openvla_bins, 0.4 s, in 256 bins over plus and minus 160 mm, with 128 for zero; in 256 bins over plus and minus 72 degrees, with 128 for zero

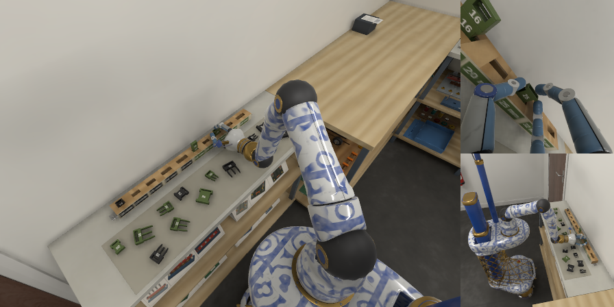R -54 -101 1030, -67 -46 59, 55 -83 -3, 29, tips 0 -30 146, 4 2 144, -28 18 148. Base. Camera 793, -2 -64 -77

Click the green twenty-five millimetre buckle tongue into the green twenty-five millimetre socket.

134 136 115 124 129 128 54 128 128 128 128 128 128 128 127 127 128 128 128
